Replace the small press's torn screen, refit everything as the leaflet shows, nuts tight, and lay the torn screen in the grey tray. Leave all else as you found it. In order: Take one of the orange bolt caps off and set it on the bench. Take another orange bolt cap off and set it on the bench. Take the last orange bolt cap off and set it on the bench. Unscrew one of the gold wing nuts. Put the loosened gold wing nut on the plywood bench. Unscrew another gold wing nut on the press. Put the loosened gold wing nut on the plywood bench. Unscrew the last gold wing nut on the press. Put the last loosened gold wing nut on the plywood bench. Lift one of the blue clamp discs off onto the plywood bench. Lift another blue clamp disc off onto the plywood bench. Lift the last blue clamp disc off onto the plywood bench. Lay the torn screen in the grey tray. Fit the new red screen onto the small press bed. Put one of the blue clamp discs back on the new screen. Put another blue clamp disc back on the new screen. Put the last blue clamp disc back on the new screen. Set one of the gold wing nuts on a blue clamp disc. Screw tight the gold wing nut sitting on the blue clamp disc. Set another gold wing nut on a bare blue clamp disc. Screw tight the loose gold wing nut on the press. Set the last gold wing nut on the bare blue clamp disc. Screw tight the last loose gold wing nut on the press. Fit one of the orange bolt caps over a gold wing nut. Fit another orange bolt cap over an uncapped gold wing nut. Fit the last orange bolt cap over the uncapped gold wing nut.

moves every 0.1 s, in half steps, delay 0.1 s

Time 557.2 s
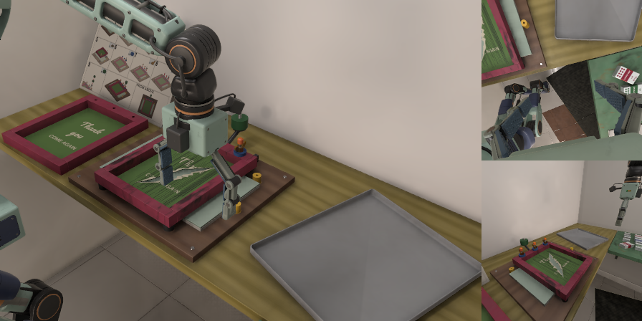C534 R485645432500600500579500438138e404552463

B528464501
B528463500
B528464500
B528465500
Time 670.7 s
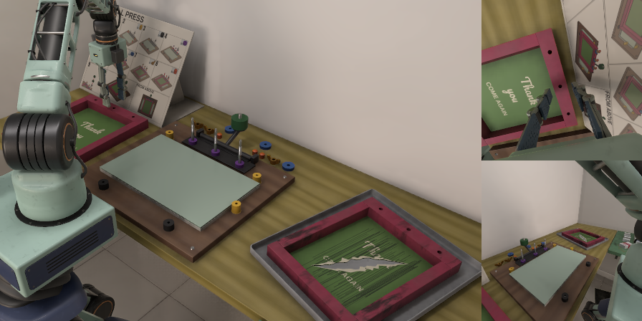C534 R404687609500600500560500580051e406581529

R491524495
R492542497
R498550499
R500538500
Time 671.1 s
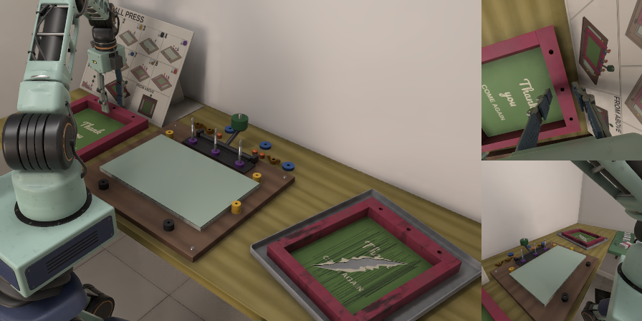C534 R403694609500600500560500580051e405582530

R500516500500500500470
hold
R500502500500498500500
hold
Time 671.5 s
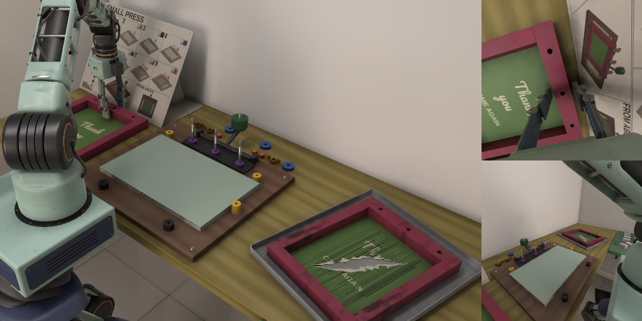C534 R403697609500600500560500580051e405585532

R500500500
hold
hold
hold
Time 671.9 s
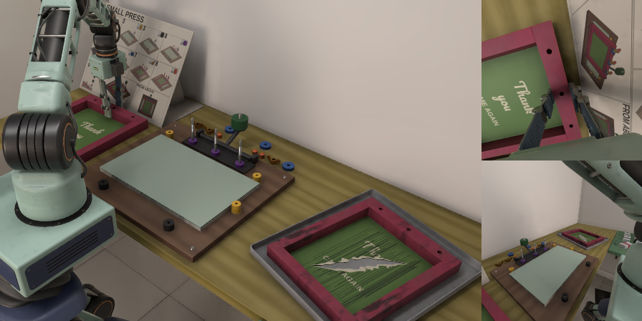C534 R403697609500600500559500581035e405585532

hold
R498496499
R498488499497500501500e494500498
R500466500
